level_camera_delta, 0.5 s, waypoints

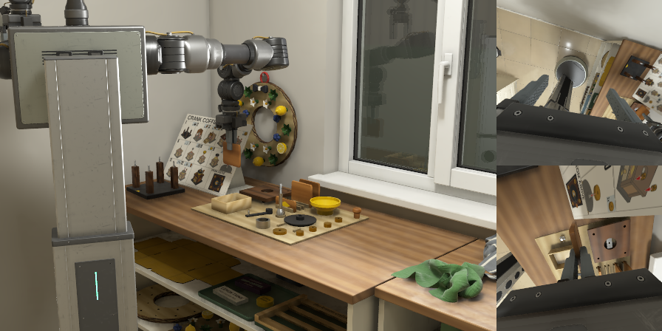R -65 460 2276, 0 100 0, 77 0 64, 7. L -731 103 2084, 0 100 0, 72 0 69, 110. Base. Camera 666, 0 23 97, 100 1 0

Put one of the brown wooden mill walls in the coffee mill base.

R324468603501503500493 L500500500500500500500 B500500500
